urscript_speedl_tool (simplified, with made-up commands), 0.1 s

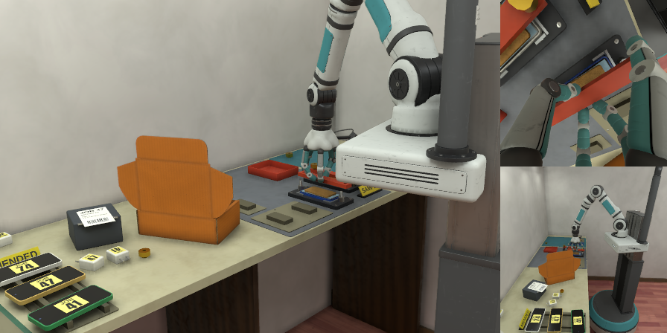R 201 527 1654, 0 100 0, -72 0 -70, 26, tips 0 -21 147, 89 -29 145, 13 17 146, -13 17 146, -92 -30 144. Base. Camera 600, -1 28 96, 100 3 0

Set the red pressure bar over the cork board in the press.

speedl(in_tool([-0.020, 0.019, 0.044, 0.00, 0.00, 0.00]), a=5)
rq_move(237)
set_thumb([0.000, 0.000, 0.000])
set_index([0.000, 0.000, 0.000])
set_middle([0.000, 0.000, 0.000])
set_ring([0.000, 0.000, 0.000])
set_little([0.000, 0.000, 0.000])
set_base([0.000, 0.000, 0.00])
